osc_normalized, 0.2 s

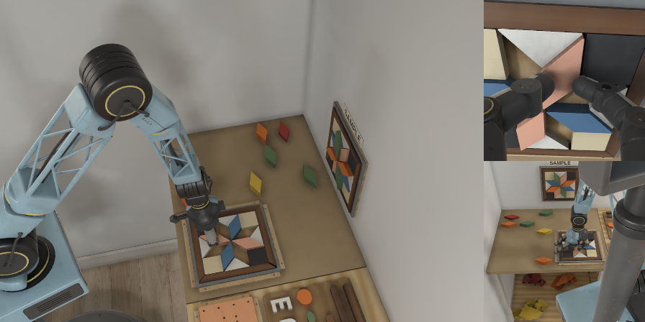R 567 -29 46, 13 -5 -99, 33 94 0, 16, tips 0 -22 176, 30 117 164, 0 18 178, -30 112 167. Base. Camera 255 -829 1376, 31 58 -76, 86 -51 -4

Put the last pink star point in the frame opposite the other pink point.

[0.000, 0.000, 0.002, 0.000, 0.000, 0.000, 0.98, 0.000, 0.000, 0.000, 0.000, 0.009, -0.010, 0.000, 0.007, -0.001, 0.000, 0.000, 0.000, 0.000, 0.000, 0.000]
